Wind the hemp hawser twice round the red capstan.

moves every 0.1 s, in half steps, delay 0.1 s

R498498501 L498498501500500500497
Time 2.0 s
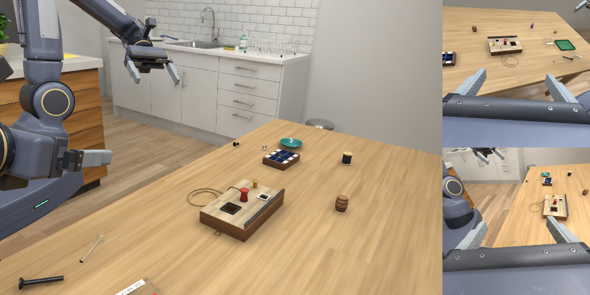C522 R450553361524536590596505473110e368499329 L460553484546550426419490443110e388482478

L502506499498498504500
L508518497495496513492
L515532494493496522500
L522542492492494527494
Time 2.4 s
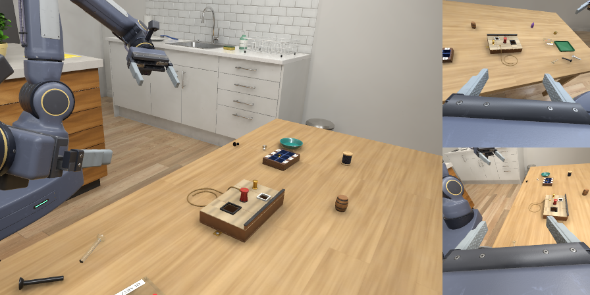C522 R450553361524536590596505473110e368499329 L461556483544551426420484442102e390482479

L525548487493494532500
L526552482495494535494
L526556477499492537500
L526558475501492536494
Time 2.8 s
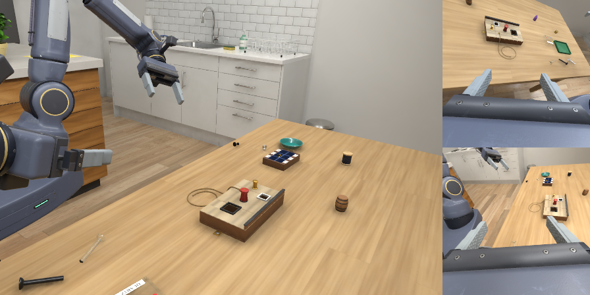C522 R450553361524536590596505473110e368499329 L466566480534557425429464440090e396484487

L526558470505492535500
L526562467508492536494
L527548465511492534500
L525528463516492533493
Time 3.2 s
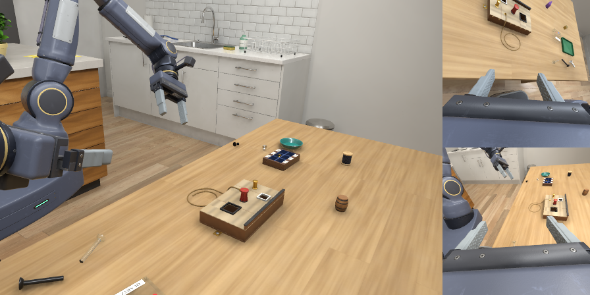C522 R450553361524536590596505473110e368499329 L472579474523566429444449435078e404487493

L525512459520492530500
L524504457524490527495
L527504455526490523500
L530506455530488518500
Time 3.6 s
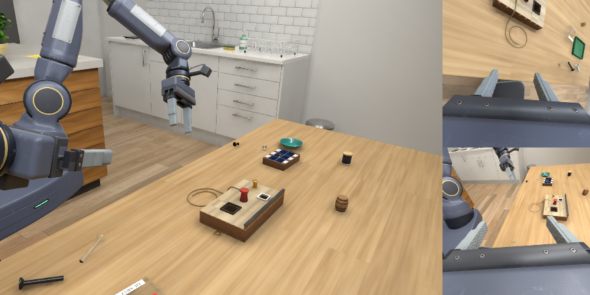C522 R450553361524536590596505473110e368499329 L478582465511580441459449424066e408488494

L531510454532488512500
L533510453533486506500
L530510460528488502500
L522506472519492496500
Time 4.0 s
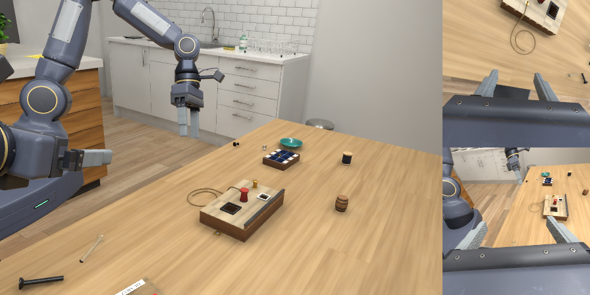C522 R450553361524536590596505473110e368499329 L486584455508592463470467411066e415490493

L515506483512494496500
L510506486509496496500e511500485
L510506486509496496500e511496473
L510506483509498496500e509490460
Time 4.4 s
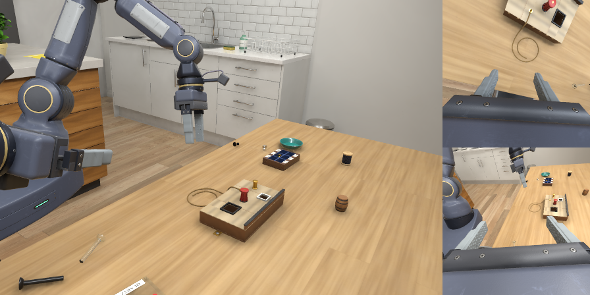C522 R450553361524536590596505473110e368499329 L489586451512595471472475407066e417490490

L509504484509496496500e509488450
R497500499 L512504482510496493500e507488439
L516506477510496490500e504488429
L521508474512496489500e506490421
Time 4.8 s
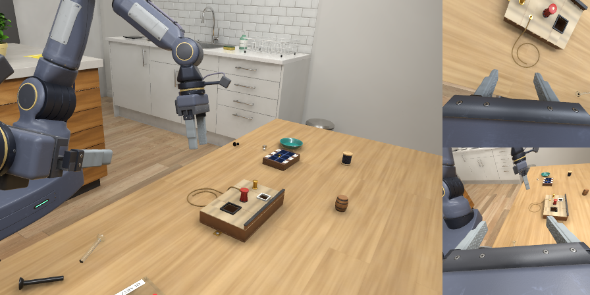C522 R450554361524536590596505473110e368499329 L492587447517596477474482405066e419487478

L521508471514494488500e504492414
L523508467511494485500e501496410
L524512461512494482500e498502402
L526512460512494479500e494506404
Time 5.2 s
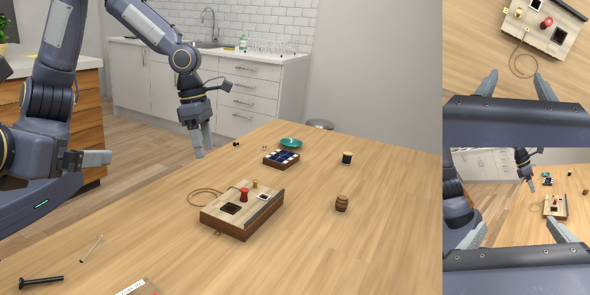C522 R450554361524536590596505473110e368499329 L496589441525596485476491403066e419486465

L522508465509496482500e493508420
L512504479505498487500
L503502491
L499500498
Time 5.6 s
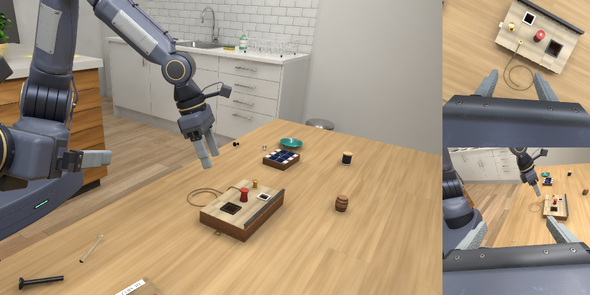C522 R450554361524536590596505473110e368499329 L500591435536593492478500402066e418488449

hold
hold
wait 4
L497514507500500500460e508504490
L497530514500500500460e516510484
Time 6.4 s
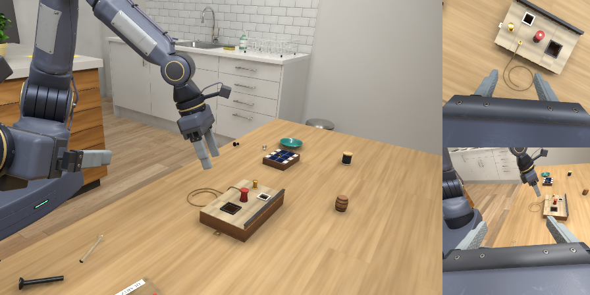C522 R450554361524536590596505473110e368499329 L500591435536593492478500403066e418488449

L499546516500500500460e526516482
L499550513e530518484
L498552511500500500460e535520483
L498554508e537522484
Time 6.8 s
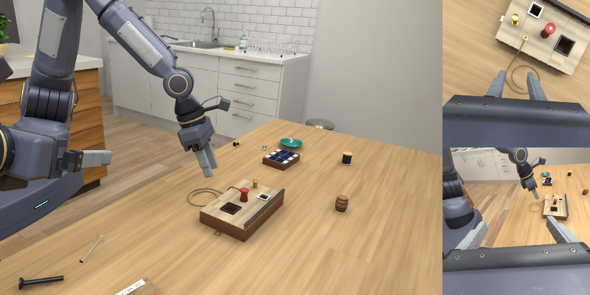C522 R450554361524536590596505473110e368499329 L500601438536593492478500403032e422490446

L499550506e536522485
L498544504e531520488
L498534504e525516495
L498528501
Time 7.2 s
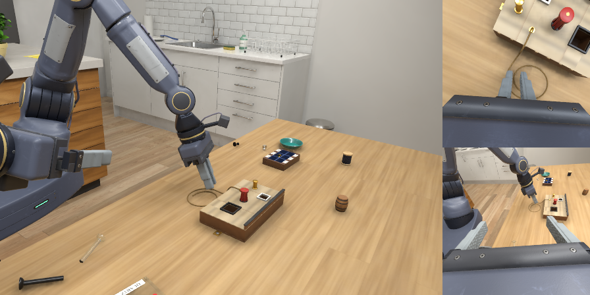C522 R450554361524536590596505473110e368499329 L500611438536593492478500402014e429494443

L498520501
L498514501
hold
hold
